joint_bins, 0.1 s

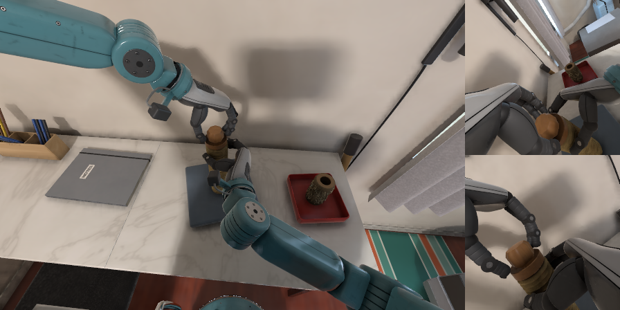R joints 30 8 -65 114 141 71 -42, 485 76 204, 61 74 -29, 77 -64 -1, 46, tips 15 15 124, 21 75 125, 4 77 125. L joints 132 34 -127 111 107 -30 7, 482 74 266, 0 0 -100, -51 86 0, 46, tips 15 -16 124, 22 -77 125, 4 -77 125. Torso joints 281. Base. Head 5 50. Camera 155 7 582, 64 5 -77, 8 -100 0

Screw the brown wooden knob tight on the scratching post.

128 128 128 128 128 128 128 83 128 128 128 128 128 128 128 128 128 137 120 120 135 98 129 182 121 128 128 128 128 128 128 128 128 128 128 128 128 128 128 128
